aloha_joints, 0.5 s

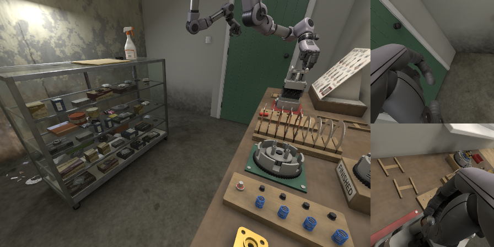R joints 16 -1 65 -35 -95 113, 445 -371 1032, 0 0 -100, -36 -93 0, 10, tips 13 33 124, 21 58 125, 5 57 125, -12 43 56, -28 40 51. L joints -5 14 126 10 -83 8, 431 315 1196, 0 0 -100, -100 0 0, 13, tips 15 -27 109, 23 -66 110, 5 -43 74, -11 -40 66, -27 -37 59. Torso joints 772. Base. Camera -475 -995 1143, 29 84 -46, 94 -33 1
[-0.094, 0.245, 2.200, 0.181, -1.450, 0.148, 0.14, 0.015, -0.027, 0.109, 0.023, -0.066, 0.110, 0.005, -0.043, 0.074, -0.011, -0.040, 0.066, -0.027, -0.037, 0.059, 0.273, -0.013, 1.137, -0.612, -1.659, 1.964, 0.10, 0.013, 0.033, 0.124, 0.021, 0.058, 0.125, 0.005, 0.057, 0.125, -0.012, 0.043, 0.056, -0.028, 0.040, 0.051, 0.772, 0.000, 0.000, 0.000]

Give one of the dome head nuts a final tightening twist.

[-0.093, 0.243, 2.200, 0.180, -1.450, 0.147, 0.14, 0.015, -0.027, 0.108, 0.023, -0.066, 0.110, 0.005, -0.043, 0.074, -0.012, -0.040, 0.065, -0.027, -0.038, 0.059, 0.071, 0.003, 1.390, -0.639, -1.317, 1.414, 0.29, 0.014, 0.026, 0.125, 0.023, 0.066, 0.125, 0.005, 0.068, 0.125, -0.012, 0.042, 0.061, -0.027, 0.038, 0.058, 0.772, 0.000, 0.000, 0.000]
